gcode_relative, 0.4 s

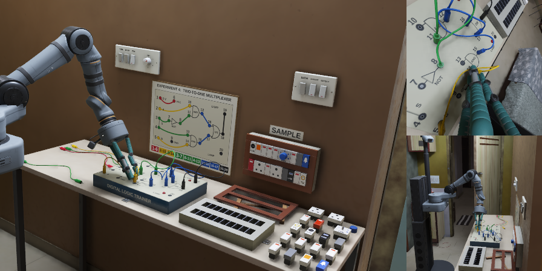R 499 -209 79, -4 -59 -81, -9 -80 59, 20. Base. Camera -688 -1132 682, 84 46 -28, 49 -87 7

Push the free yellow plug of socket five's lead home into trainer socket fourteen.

G91 G1 X0.0 Y-2.6 Z5.9 A12.4 B-0.3 C0.4 S20.5
